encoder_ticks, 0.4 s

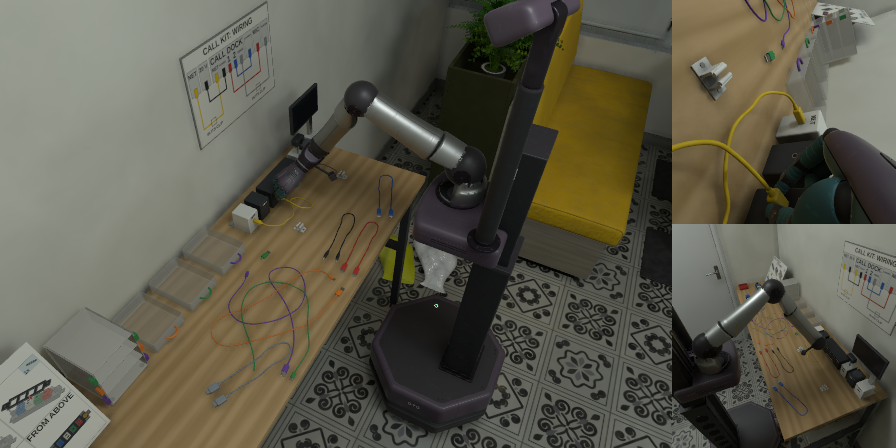R joints -8 64 -19 85 -80 -54 3, 657 81 871, 52 5 -85, 3 100 8, 1, tips 16 35 124, 17 57 125, 7 45 63, -11 43 56, -22 42 51. Torso joints 765. Base. Camera -140 1181 2112, 32 -62 -72, -88 -47 0
1959,2781,1836,3014,1139,1432,2083,1,16,35,124,17,57,125,7,45,63,-11,43,56,-22,42,51,765,0,0,2048

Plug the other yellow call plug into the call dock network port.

1959,2782,1835,3013,1139,1433,2084,7,16,30,124,16,62,126,7,45,63,-11,43,55,-22,42,51,765,0,0,2048
